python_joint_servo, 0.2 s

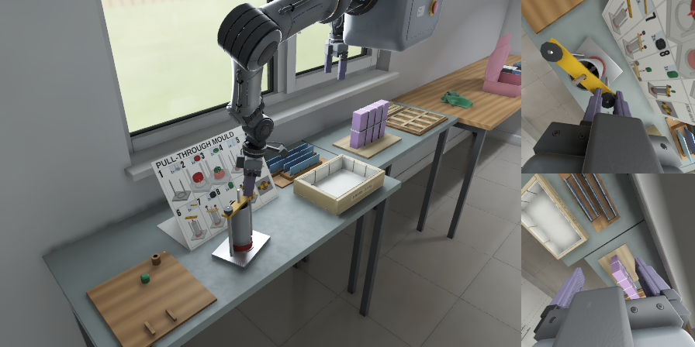R joints 87 54 -101 141 -83 -12 116, 289 -224 375, 0 0 -100, 86 -50 0, 94. L joints -27 84 -32 122 -31 -40 145, 201 425 184, 12 11 -99, 68 -74 0, 24. Torso joints 685. Base. Camera -438 1136 799, 55 -66 -51, -78 -63 -2
right.servo_j([1.519, 0.948, -1.768, 2.459, -1.442, -0.207, 2.029])
right.gripper.move(0.094)
left.servo_j([-0.466, 1.470, -0.559, 2.135, -0.546, -0.699, 2.536])
left.gripper.move(0.024)
torso.move(0.685)
base.move(0.000, 0.000, 0.000)

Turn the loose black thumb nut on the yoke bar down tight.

left.servo_j([-0.469, 1.477, -0.564, 2.136, -0.529, -0.693, 2.496])
left.gripper.move(0.016)
